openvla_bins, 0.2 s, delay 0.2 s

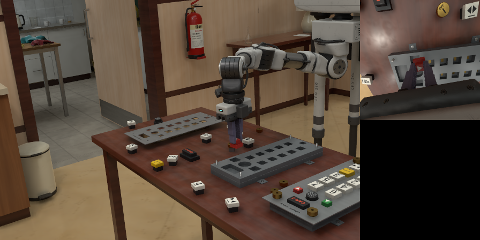R 175 57 1388, 10 95 31, 77 -27 58, 17. Base. Camera 585, -8 -95 -30

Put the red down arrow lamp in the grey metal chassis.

128 130 128 128 128 128 25 128 128 128
